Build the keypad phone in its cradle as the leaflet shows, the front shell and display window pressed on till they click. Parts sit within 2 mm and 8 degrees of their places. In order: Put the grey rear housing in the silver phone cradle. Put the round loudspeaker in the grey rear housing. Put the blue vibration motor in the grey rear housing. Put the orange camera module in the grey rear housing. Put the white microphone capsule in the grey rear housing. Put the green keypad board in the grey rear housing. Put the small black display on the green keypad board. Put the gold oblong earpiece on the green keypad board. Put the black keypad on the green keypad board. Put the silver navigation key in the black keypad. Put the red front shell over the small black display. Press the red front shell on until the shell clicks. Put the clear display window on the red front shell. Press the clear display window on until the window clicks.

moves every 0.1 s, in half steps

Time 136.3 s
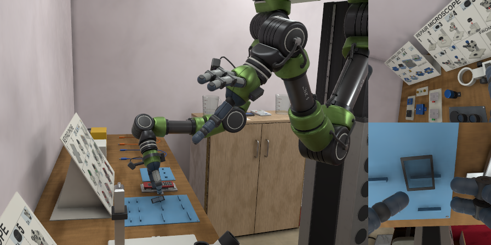C512 R483629562523597502479503598042t500470629i512529631m488529630e550569606 L512530420431537438492581557126t500575645i512426647m488426647e597560483

hold
hold
R504500498
hold
hold
R504512498499500501500
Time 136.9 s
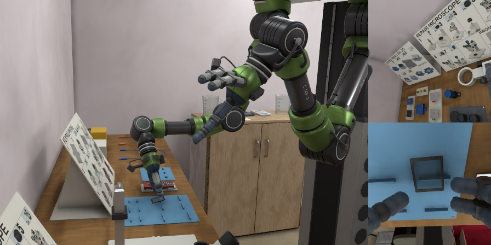C512 R483629560525597502479503598042t500470629i512529631m488529630e549568605 L512530420431537438492581557126t500575645i512426647m488426647e597560483

R504524498
R504530498499500501500
R501526499
R501520499499500501500
R503514500
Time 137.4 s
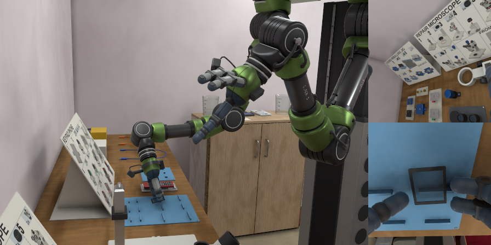C512 R483635560524597502479504598042t500470629i512529631m488529630e549568605 L512530420431537438492581557126t500575645i512426647m488426647e597560483

R506510500
hold
R503502500
hold
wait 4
Rt500508500i500491499m500492500
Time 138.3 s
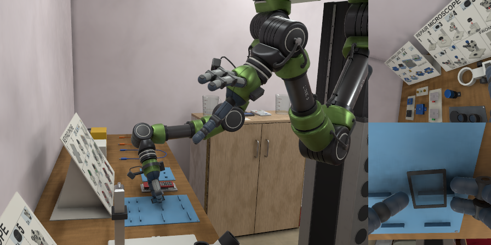C512 R483636560524597501479504598042t500470629i512529631m488529630e549568605 L513530420431537438492581557126t500575645i512426647m488426647e597560483

Rt500512500i500488499m500488500
R504500498t500512500i500488500
R504500498t500502499i500498499m500499499
Rt500501498i500499499m500499499
Rt500502498
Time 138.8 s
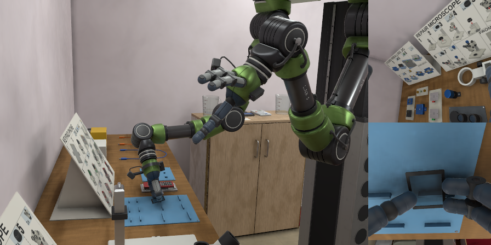C512 R483636560524597501479504598025t500478629i512521630m488521630e549568605 L512530420431537438492582557126t500575645i512426647m488426647e597560483

Rt500502499
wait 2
R503490500
R503478503
R502464513500500506500
R498456528499502510500
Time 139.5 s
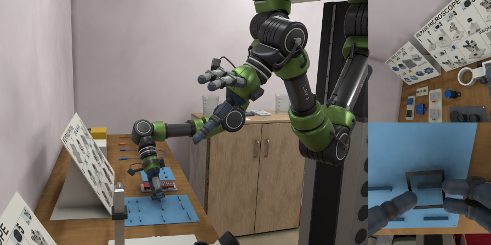C512 R483632561523597501478504598025t500479629i512521630m488521630e550568605 L512530420431537438492581557126t500575645i512426647m488426647e597560483

R492460555496502516500i500498499
R486470580496502519500
R481484597497502521500
R481494603497502521500i500498500
R482502595498502520500
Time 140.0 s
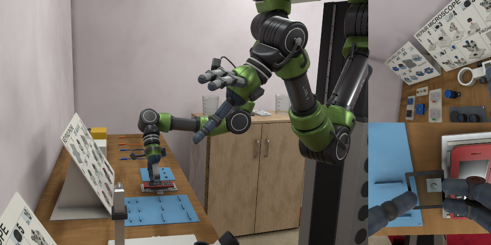C512 R479627579509600498480504598024t500479629i512520630m488520630e557572612 L512530420431537438492581557126t500575645i512426647m488426647e597560483

R485504581498502517500
R489508558499502513500
R494512541499502510500
R499510521
R502506510502500504500
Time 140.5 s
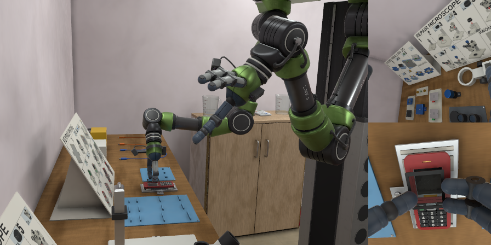C512 R476629589501600496481504598024t500479629i512520630m488520630e561573616 L512530420431537438492581557126t500575645i512426647m488426647e597560483

R501500501
hold
hold
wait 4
R504504498
R504510498501502501500
